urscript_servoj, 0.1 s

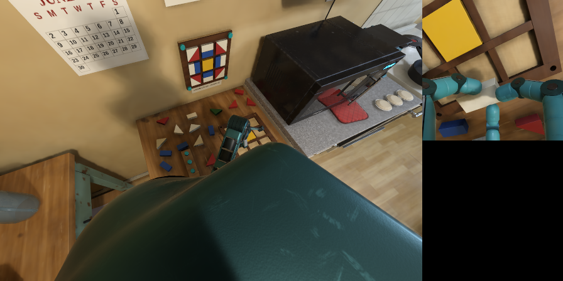R joints 68 14 109 -7 -84 -173, 223 -395 56, -2 1 -100, -22 98 2, 25, tips 0 -25 137, 12 7 132, -21 12 137. Torso joints 726. Base. Head -46 62. Camera 74 -46 742, 32 -33 -89, -72 -69 0
servoj([1.1886, 0.2394, 1.8947, -0.1158, -1.4624, -3.0111])
rq_move(212)
set_thumb([0.000, -0.025, 0.137])
set_index([0.012, 0.007, 0.132])
set_middle([-0.021, 0.012, 0.137])
set_torso([0.726])
set_base([0.000, 0.000, 0.0000])
set_head([-0.8055, 1.0890])

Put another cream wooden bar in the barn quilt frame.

servoj([1.1892, 0.2417, 1.8881, -0.1167, -1.4618, -3.0125])
rq_move(238)
set_thumb([0.000, -0.017, 0.132])
set_middle([-0.010, 0.006, 0.130])
set_base([0.000, 0.000, 0.0003])
